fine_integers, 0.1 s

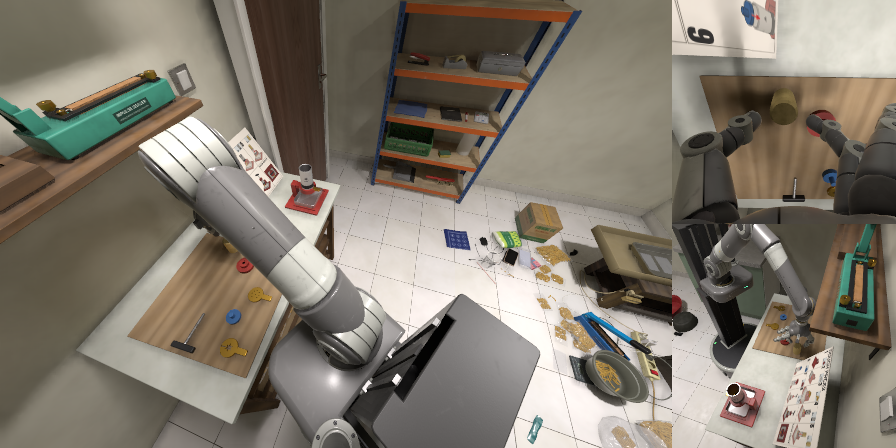R 653 56 913, -1 0 -100, -88 -47 0, 61, tips 0 -43 176, 30 125 157, 0 41 178, -30 122 159. Base. Camera -6 104 1627, 44 -43 -79, -71 -71 0
65309,5614,91347,26881,-16217,-75,6108,0,-4313,17554,3034,12457,15716,0,4125,17818,-3034,12248,15903,0,0,0

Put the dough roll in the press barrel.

65243,5549,89699,26931,-16256,81,6180,0,-4360,17560,3034,12464,15729,0,4163,17823,-3034,12500,15654,9,-2,-1
